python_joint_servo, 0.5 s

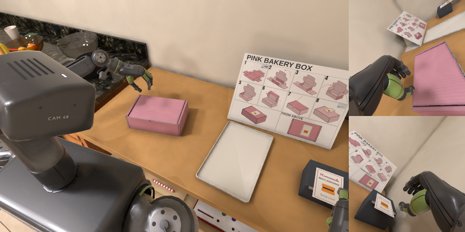R joints 110 146 -111 122 -15 8 83, 286 -570 159, 78 -22 -58, 58 -8 81, 29, tips 15 24 124, 21 69 125, 4 69 125, -12 70 121, -28 72 109. L joints 80 50 -71 84 114 -55 -40, 567 162 150, 13 -26 -96, -41 86 -29, 30, tips 15 -25 124, 21 -70 126, 4 -70 125, -13 -70 121, -27 -72 109. Torso joints 388. Base. Camera -79 -308 714, 64 33 -69, 40 -92 -7
right.servo_j([1.914, 2.556, -1.938, 2.136, -0.270, 0.145, 1.447])
right.gripper.move(0.029)
right.move_thumb(0.015, 0.024, 0.124)
right.move_index(0.021, 0.069, 0.125)
right.move_middle(0.004, 0.069, 0.125)
right.move_ring(-0.012, 0.070, 0.121)
right.move_little(-0.028, 0.072, 0.109)
left.servo_j([1.398, 0.865, -1.237, 1.461, 1.983, -0.969, -0.690])
left.gripper.move(0.030)
left.move_thumb(0.015, -0.025, 0.124)
left.move_index(0.021, -0.070, 0.126)
left.move_middle(0.004, -0.070, 0.125)
left.move_ring(-0.013, -0.070, 0.121)
left.move_little(-0.027, -0.072, 0.109)
torso.move(0.388)
base.move(0.000, 0.000, 0.000)

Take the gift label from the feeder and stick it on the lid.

right.servo_j([1.975, 2.557, -2.101, 2.066, 0.420, 0.245, 0.659])
right.move_index(0.021, 0.069, 0.126)
right.move_little(-0.027, 0.072, 0.109)
left.servo_j([1.416, 0.868, -1.264, 1.461, 1.999, -0.958, -0.695])
left.move_thumb(0.015, -0.024, 0.124)
left.move_index(0.021, -0.070, 0.125)
left.move_middle(0.004, -0.069, 0.125)
left.move_little(-0.028, -0.072, 0.110)
